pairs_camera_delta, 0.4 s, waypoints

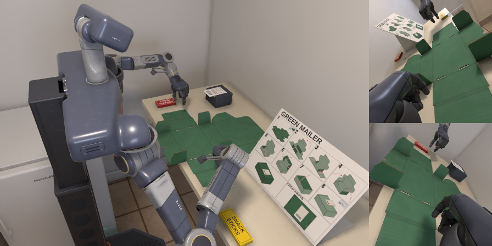R 129 172 1132, -4 69 72, -10 -72 68, 43, tips 15 7 119, 15 86 120, 6 44 74, -10 40 66, -21 39 60. L -27 -115 1518, 9 88 47, -58 -34 74, 43, tips 15 -7 120, 15 -86 120, 6 -44 74, -10 -40 66, -21 -39 60. Base. Camera 881, 2 -81 -59

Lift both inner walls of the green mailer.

R: position x=-1 y=+37 z=+29 rotation rx=-0.2 ry=+0.2 rz=-0.3 grip=+1 thumb thumb_x=+0 thumb_y=+0 thumb_z=+0 index index_x=+0 index_y=+0 index_z=+0 middle middle_x=+0 middle_y=+0 middle_z=+0 ring ring_x=+0 ring_y=+0 ring_z=+0 little little_x=+0 little_y=+0 little_z=+0 | L: position x=-1 y=+37 z=+30 rotation rx=+0.1 ry=+0.1 rz=+0.0 grip=+1 thumb thumb_x=+0 thumb_y=+0 thumb_z=+0 index index_x=+0 index_y=+0 index_z=+0 middle middle_x=+0 middle_y=+0 middle_z=+0 ring ring_x=+0 ring_y=+0 ring_z=+0 little little_x=+0 little_y=-1 little_z=+0 | base forward=+0 left=+0 turn_left=+0.0
